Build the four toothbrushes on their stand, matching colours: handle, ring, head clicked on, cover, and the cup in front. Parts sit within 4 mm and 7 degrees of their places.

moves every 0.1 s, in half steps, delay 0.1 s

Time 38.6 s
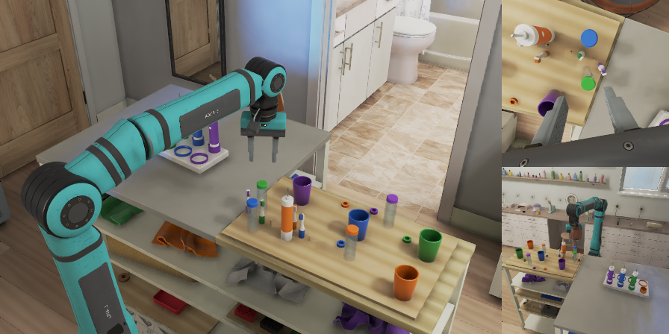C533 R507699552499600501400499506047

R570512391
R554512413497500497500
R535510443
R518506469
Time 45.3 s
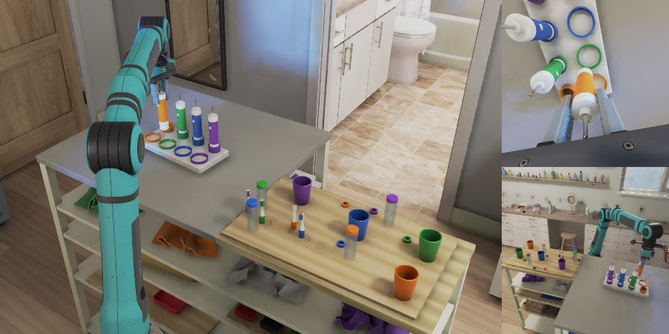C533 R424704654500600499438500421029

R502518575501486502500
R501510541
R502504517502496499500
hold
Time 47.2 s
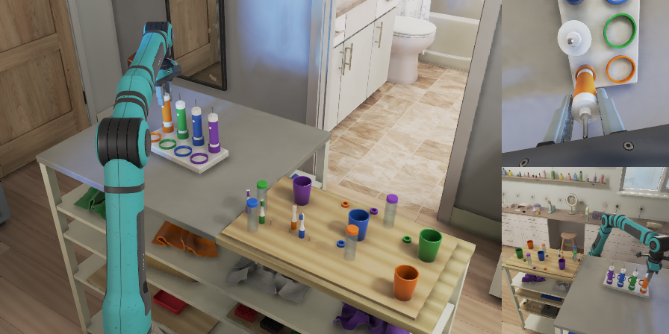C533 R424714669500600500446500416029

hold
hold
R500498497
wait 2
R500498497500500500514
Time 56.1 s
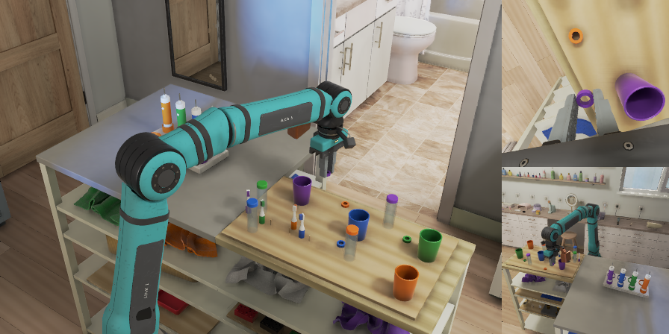C533 R548725581500600499430500429021

R380454578
R377454578
R380454578
R380454578
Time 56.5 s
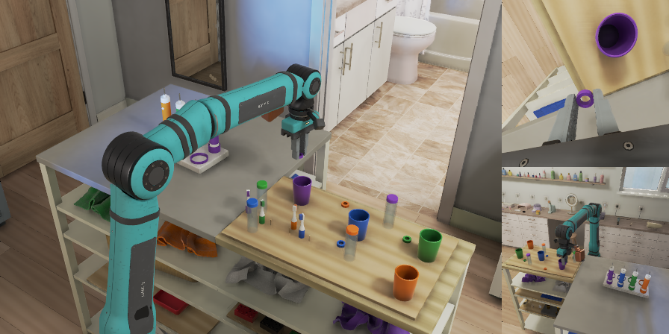C533 R529718594500600499430500429021

R380454578
R379454577
R379456577
R379456577
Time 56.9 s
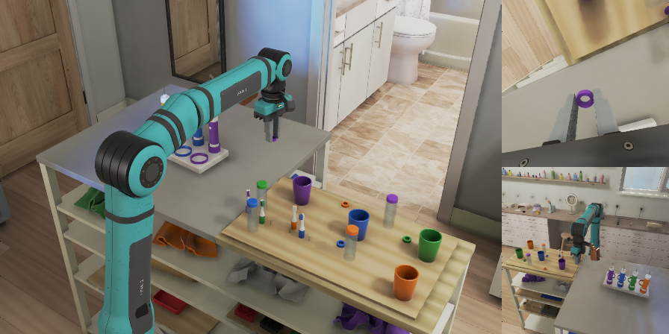C533 R510711606500600499430500429021

R380456578
R378458580
R378458580
R380460578
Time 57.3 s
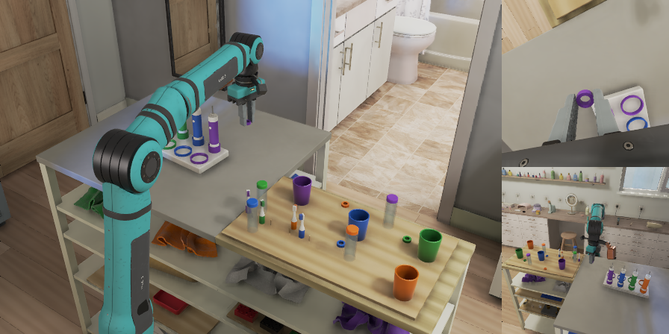C533 R491705619500600499430500429021

R383462576
R387464572
R408474559
R432484544
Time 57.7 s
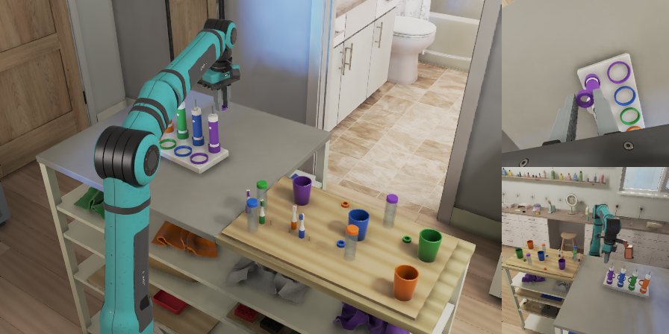C533 R472699632500600499430500429021

R460492524
hold
hold
hold
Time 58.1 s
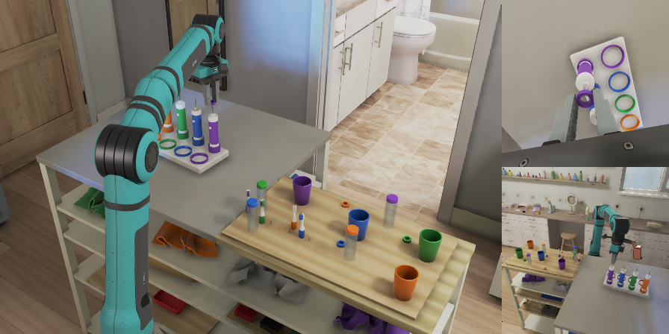C533 R466698636500600500430500429021

hold
hold
hold
R502496496
R503498495
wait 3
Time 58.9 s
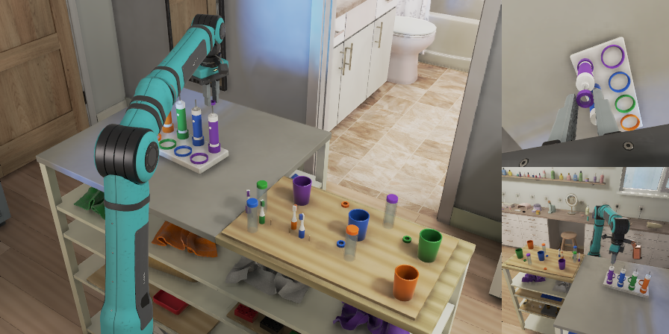C533 R466698636500600500430500429021

R502522496
R502546496
R502552496
R502542496
R502530496
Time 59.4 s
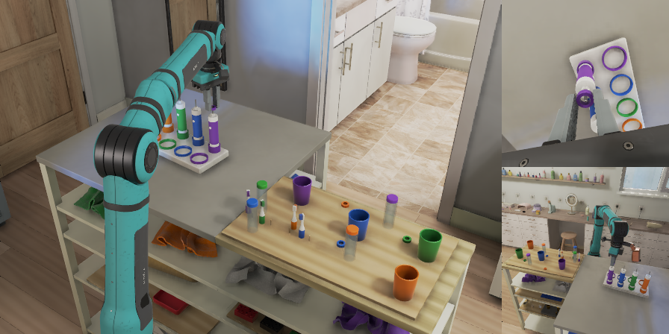C533 R466704636500600500430500429021

R500526497
R500516497
R500506497
hold
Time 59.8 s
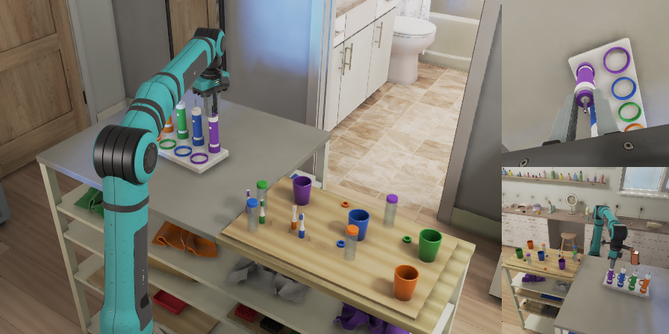C533 R466708636500600500430500429021

hold
R500498497
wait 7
R500498497500500500512
hold
hold
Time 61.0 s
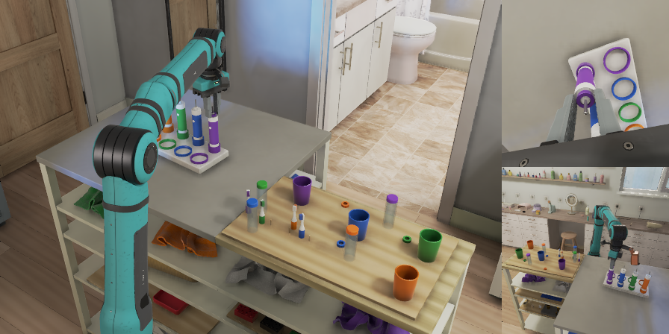C533 R466708636500600500430500429033

hold
R500494497
R502482496
R508472491500502500500
R525470468500508500500
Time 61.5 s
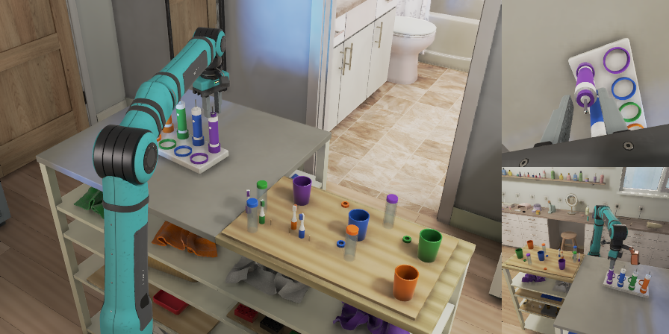C533 R466707636500600500430500429033

R545478439500516500500
R568488411500522500500
R582498394500526500500
R590506384500526500500
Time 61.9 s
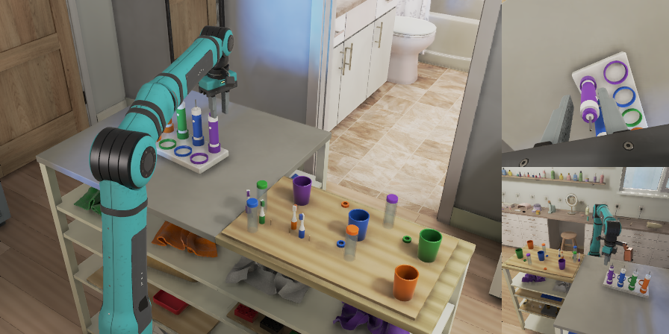C533 R475704624500600500423500437033

R592510380500528500503
R592512380500528500500
R592514380500528500500
R593516382500528497500
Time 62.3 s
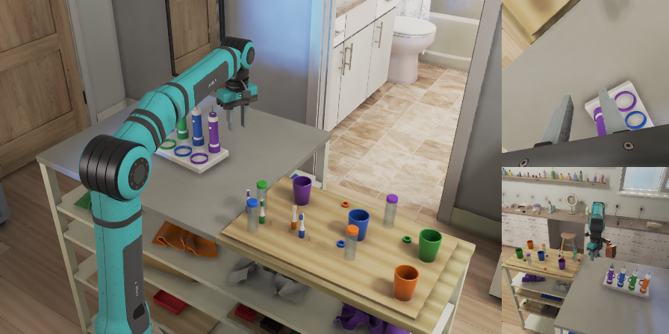C533 R488706608499600500415499448033

R592518380500528497500
R592520380499528498500
R592520380499528498500
R593520382499528498500
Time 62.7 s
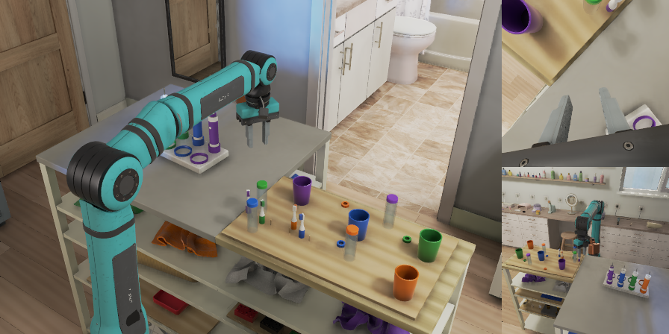C533 R503709589499600500408500462036

R593518382499528498500
R592520380499528498500
R592520380499528498500
R590522381499528498500
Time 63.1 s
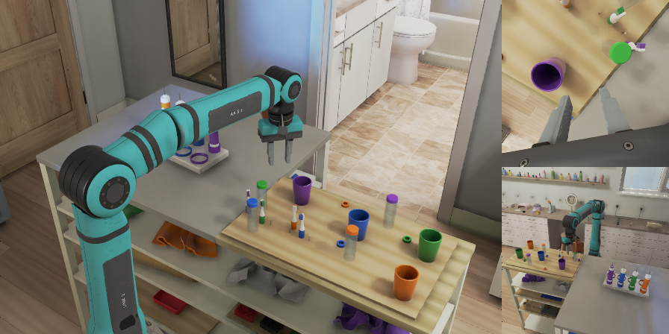C533 R520713568499600500402499478036

R592520383499528498500
R592520383499528498500
R593520382499528498500
R592520380499528498500
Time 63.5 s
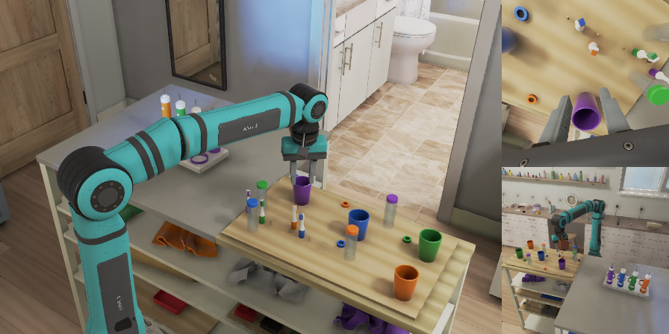C533 R533716552499600500400499492036

R592522380499528498500
R589534385499526498500
R582552394499524498500
R567580415499520498500
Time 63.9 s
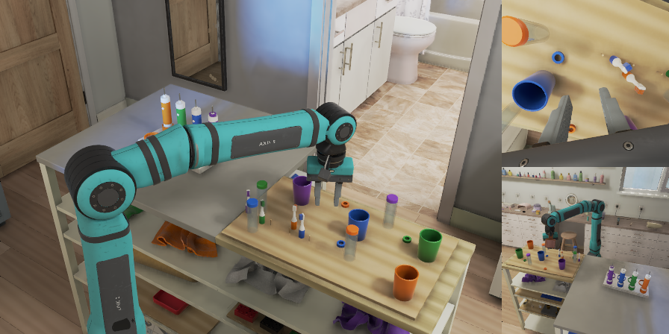C533 R547721533499600500400499507036

R550598438499514498500
R528592462499508498500
R513572481
R502542493
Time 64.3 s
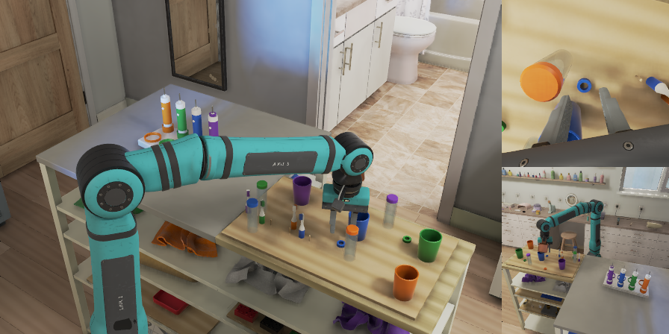C533 R555735523499600500401499515036

hold
hold
R499500498
hold
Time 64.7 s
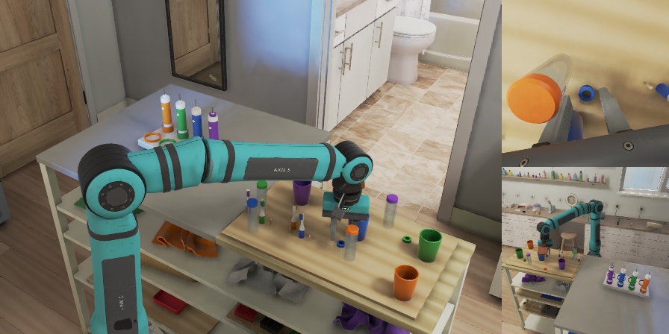C533 R556739523500600500401500515036

hold
hold
hold
R494496502
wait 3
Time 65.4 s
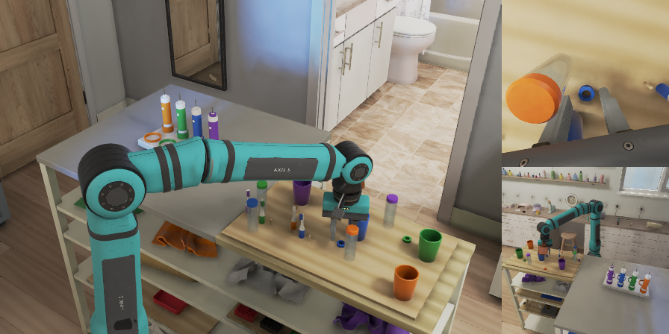C533 R555739523500600500401500515036

R497498500
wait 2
R497508500
R497522500
R497528500
